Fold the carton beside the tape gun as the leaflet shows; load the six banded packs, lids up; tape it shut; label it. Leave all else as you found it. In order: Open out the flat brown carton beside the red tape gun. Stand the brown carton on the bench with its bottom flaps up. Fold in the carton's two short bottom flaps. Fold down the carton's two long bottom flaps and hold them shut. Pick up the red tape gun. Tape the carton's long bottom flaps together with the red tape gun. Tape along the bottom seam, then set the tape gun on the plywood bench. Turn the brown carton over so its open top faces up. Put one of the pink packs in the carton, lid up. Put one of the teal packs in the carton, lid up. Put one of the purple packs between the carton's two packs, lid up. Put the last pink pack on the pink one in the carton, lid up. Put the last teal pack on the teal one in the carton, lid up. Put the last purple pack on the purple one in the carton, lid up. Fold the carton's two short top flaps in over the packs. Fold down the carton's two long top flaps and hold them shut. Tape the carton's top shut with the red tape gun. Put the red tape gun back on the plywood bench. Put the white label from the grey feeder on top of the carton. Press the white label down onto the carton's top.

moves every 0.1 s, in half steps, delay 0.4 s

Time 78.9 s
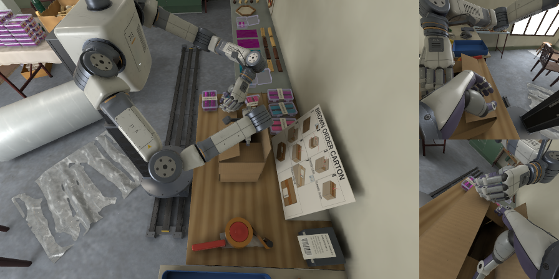C555 R532670380503600500503500600096t517465606i521629607m505628608r487631605l469625583e461632320 L506662411433574503504500600020t515471624i521436626m504436625r488435622l473433609e488635494

R536472487500500458500 L495540504502500480500
R536472487500500458500
R538474487499500456500 Ll496500500
R538474487497500457500 Lr499500501
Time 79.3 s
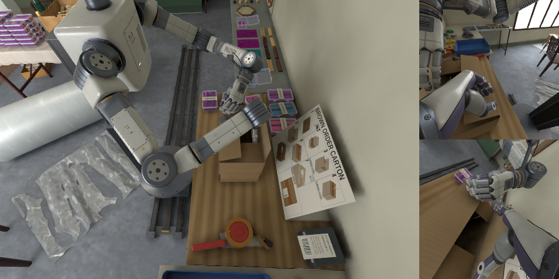C555 R538661377526597499503500600096t515464606i521629607m504630608r487631605l469625583e459630316 L506667410443582501504501600020t515471624i521436626m504436625r488435622l473434609e486637497

R538478487498500459500 Ll498501500
R538482488498500459500 Ll499501499
R539496492499500456500
R540508494499500456500 Ll500501500
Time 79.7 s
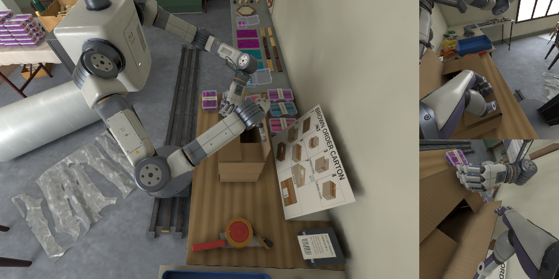C555 R546655374551586499503500600096t515464606i521629607m504630608r487631605l469625583e454631313 L506671410451587501504501600020t515471624i521436626m504436625r488435621l468433610e485638499

R541522496497500457500 Lr499499502l503499500
R535526498499500461500 Ll504499500
R509530502498500473500 Ll504499500
R482530501 Ll503500500
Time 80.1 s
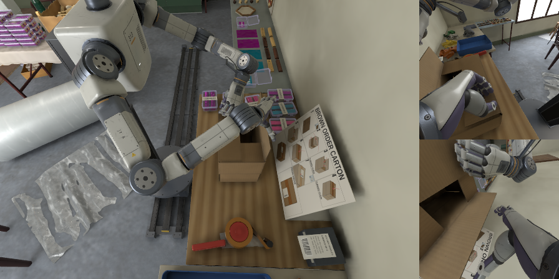C555 R554651372573568498503500600096t515464606i521629607m504630608r487631605l469625583e450633312 L506671410451587501504501600020t515471624i521436626m504436625r488435621l467434609e485638499

R463526503
R456526501501500502500 Lr498499501l501500500
R452528502500500508500
R449534503499500517500
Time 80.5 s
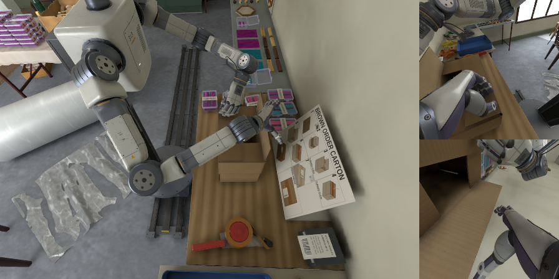C555 R559655372588547497503500600096t515464606i521629607m504630608r487631605l469625583e444639313 L506671410451587501504501600020t515471624i521436626m504436625r488436622l471433609e485638499

R449542503497500526500 Lr499498501
R451548502497498532500
R454550501496498537500
R463550503498498540500i506500501
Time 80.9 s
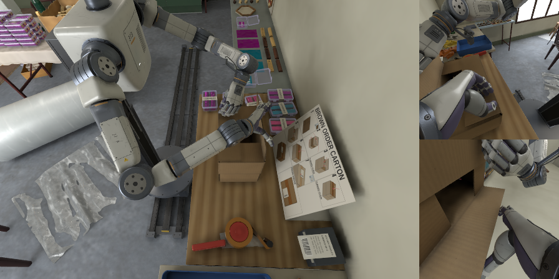C555 R552658372588548497504499600096t515464606i516629607m504630608r487631605l469625583e439639311 L506671410451587501504501600020t515471624i521436626m504436625r487436622l473433609e485638499

R473550502496498543500t501500500i507499502
R482552501496498543500i508499502
R490558501497500545500i508498502
R498556501498500542500i509498502 L501510504
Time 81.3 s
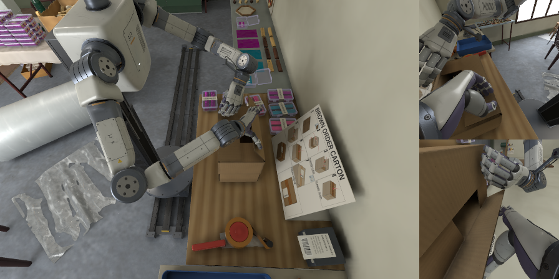C555 R542664372578563498504498600096t514463606i516630606m503631608r487631605l469625583e436637308 L505671410451587501504501600020t515471624i521436626m504436625r487436621l473433609e485638499

R513526500498500530500t502500500i508497503 L490492503
R525484499t502500500i506496503 L478472504
R533456498i503495504 L468456503
R533446498t500501500i502494504 L463450503
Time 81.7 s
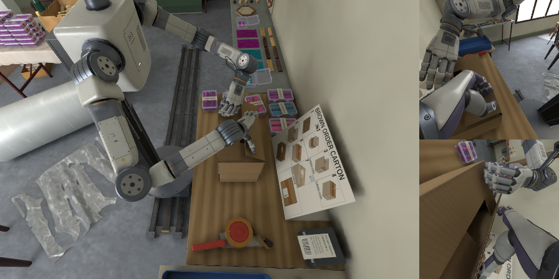C555 R536674372555583499504498600096t514463606i520632605m504631608r487631605l469625583e442637310 L506671410451587501504501600020t515471624i521436626m504436625r487435621l473433609e485638499

R531444499t499500500i501494504 L465446502r501501499
R529442498 L471442500
R525438499i497500500 L479442500
R518438499i495503498 L483442499
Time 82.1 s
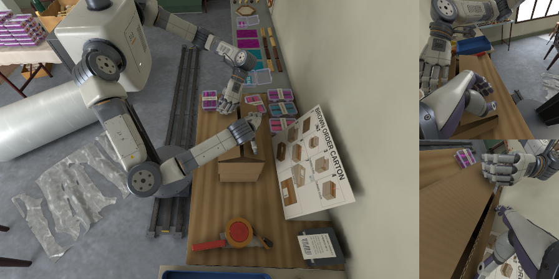C555 R540672372548588500503498600096t516463606i525632606m504631608r487631605l469625584e447636312 L502666411450587502504500600020t515471624i521436626m504436625r487434622l473433609e485637502

R511458501 L490460501
hold
Ri499501499
hold
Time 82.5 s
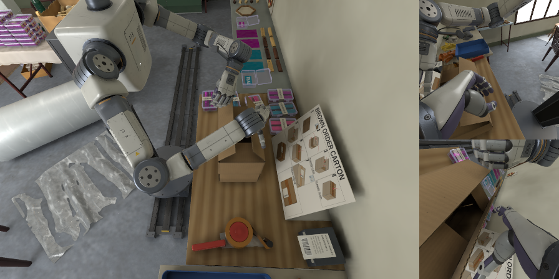C555 R546659372547588499504500600096t515463606i525627609m504631608r487631605l469625584e455632314 L496654411450587502504500600020t515471624i521436626m504436625r487435621l473433609e487634504

hold
hold
Li500499500
Lt514495500i501487501m500495502r500499500
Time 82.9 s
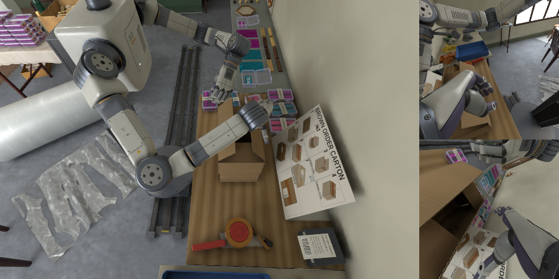C555 R546656372547588499504500600096t515463606i521630607m504631608r487631605l469625584e456631314 L495650411450587502504500600020t515471624i521436626m504436625r487435621l473433609e487633504

Lt538478492i503459497m499471505r499488503l498495500
Lt549459477i505438484m499439497r497457500l495484500
Lt537445462i504441476m500427483r496440490l489460490
Lt505443455i503462476m501445477r496436474l489456482
Li501482485m501472482l492463478
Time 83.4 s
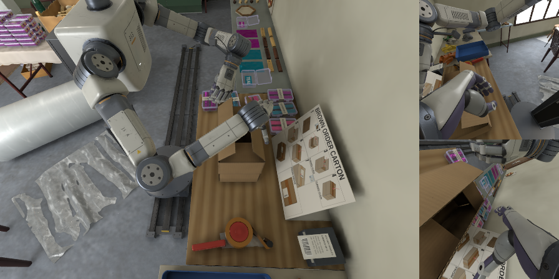C555 R546656372547588499504500600096t515463606i521630607m504631608r487631605l469625584e456631314 L495650411450587502504500600023t522469625i521429626m504433626r487434622l473433609e487633504

Lt488481485i501491491m501489491l498481484
Lt494494496m500492492r500494494l500491491
R500502494501504502500t500504504i500494505m500493505r500494505l502495506 Lt498498499l500497496
R501512462497524505500t500512510i500488510m500487510r500488510l502489511 Lt498499500
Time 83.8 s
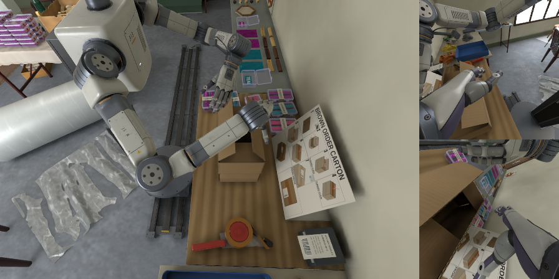C555 R547656372547588499504500600096t515463606i521630607m504631608r487631605l469625584e456631314 L495650411450587502504500600033t566408583i526363603m504357612r483367609l462391598e487634504

R502524429494546508500i500488510m500488510r500488510l502489511 Lt501501500
R501534408494560508500t500510507i500488509m500488509r500488509l501489509 L499500498
R501538406496564507500t500506504i500487508m500488508r500487508l500490508 L501500496502496499500t501500500
R499542406498564507500t500504502i500487507m500487506r500487506l500489508 L507500481512480492500t499499500
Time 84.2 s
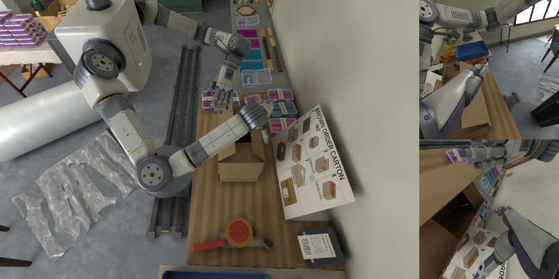C555 R547656372547588498504500600096t515464606i521629608m504629609r487630605l470624585e455631314 L495650411450587502504500600028t557396574i527357597m504349605r482355598l461378586e487634504

R498546409498564509500t500504503i500486506m500487504r500487504l500490507 L516502468525462486500
R494552410500564508500t500505503i500488503m500488501r500488501l501491505 L521502458529448479500
R489556409504564507500t500507504i500491501m500487500r500487501l501493504 L520506456527444477500
R483558409506564507500t500509504i500488500m500488500r500488500l501492504 L520506456521444473500t501500500
